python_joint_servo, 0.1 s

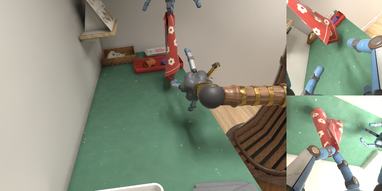R joints 43 104 -90 106 103 -78 -3, 671 -123 486, 6 13 -99, 41 90 14, 0, tips 0 -10 179, 141 0 160, -1 9 176, -140 0 160. L joints 64 33 -75 83 105 -81 5, 646 138 211, 1 -96 -28, -100 -1 0, 90, tips 0 55 179, 139 0 161, 0 -55 179, -140 0 160. Torso joints 482. Base. Camera 867 925 644, 0 -85 -52, -99 7 -10
right.servo_j([0.751, 1.807, -1.566, 1.857, 1.802, -1.367, -0.047])
right.gripper.move(0.000)
right.move_thumb(0.000, -0.010, 0.179)
right.move_index(0.141, 0.000, 0.160)
right.move_middle(-0.001, 0.009, 0.176)
right.move_ring(-0.140, 0.000, 0.160)
left.servo_j([1.120, 0.579, -1.301, 1.443, 1.835, -1.417, 0.079])
left.gripper.move(0.090)
left.move_thumb(0.000, 0.055, 0.179)
left.move_index(0.139, 0.000, 0.161)
left.move_middle(0.000, -0.055, 0.179)
left.move_ring(-0.140, 0.000, 0.160)
torso.move(0.482)
base.move(0.000, 0.000, 0.000)

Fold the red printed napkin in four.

right.servo_j([0.694, 1.803, -1.581, 1.781, 1.801, -1.371, -0.068])
right.move_thumb(0.000, -0.006, 0.176)
right.move_middle(0.000, -0.001, 0.171)
left.servo_j([1.102, 0.626, -1.295, 1.420, 1.837, -1.444, 0.069])
left.move_index(0.140, 0.000, 0.160)
left.move_middle(0.000, -0.054, 0.179)
torso.move(0.481)
